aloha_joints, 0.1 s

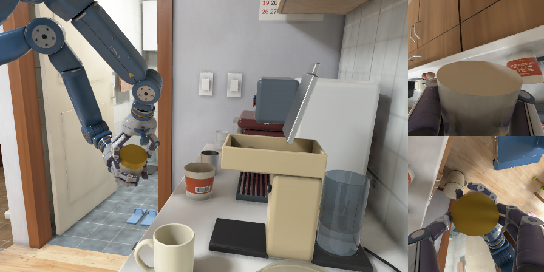R joints 140 -12 97 52 -50 158, 556 -49 150, 0 47 -88, -99 12 7, 73, tips 0 -48 146, 12 42 147, -12 42 147. L joints 120 -17 102 115 -60 102, 569 -52 73, 29 -83 -48, 96 26 13, 17, tips 0 22 142, 12 -13 143, -12 -13 143. Torso joints 748. Camera 246 -855 418, 56 80 -24, 82 -57 3
[2.090, -0.296, 1.773, 2.010, -1.049, 1.774, 0.14, 0.000, 0.022, 0.142, 0.012, -0.013, 0.143, -0.012, -0.013, 0.143, 2.439, -0.213, 1.700, 0.906, -0.867, 2.765, 0.58, 0.000, -0.048, 0.146, 0.012, 0.042, 0.147, -0.012, 0.042, 0.147, 0.748]

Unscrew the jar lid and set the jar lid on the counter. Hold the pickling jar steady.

[2.089, -0.286, 1.767, 1.983, -1.053, 1.789, 0.01, 0.000, 0.003, 0.135, 0.012, -0.004, 0.141, -0.012, -0.004, 0.141, 2.440, -0.210, 1.703, 0.903, -0.867, 2.629, 0.46, 0.000, -0.018, 0.141, 0.012, 0.017, 0.142, -0.012, 0.019, 0.144, 0.748]
